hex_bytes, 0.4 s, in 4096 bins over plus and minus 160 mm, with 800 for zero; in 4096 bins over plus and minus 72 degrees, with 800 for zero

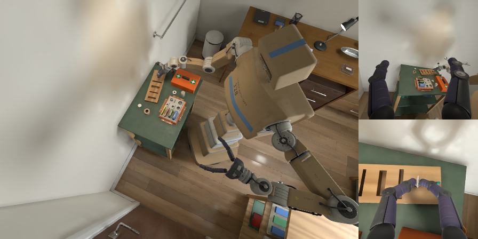R -139 1205 875, -58 81 13, 22 0 98, 5, tips 0 -12 146, 0 10 146. L 170 730 117, -81 7 59, 53 -37 77, 126, tips 0 75 146, 0 -74 147. Base. Camera 2075, 3 94 35, 100 -4 0

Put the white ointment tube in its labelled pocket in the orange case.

7DB6B16838AF7FB71CFFF800800800800800800800800800800800800000800800800800800800800800800
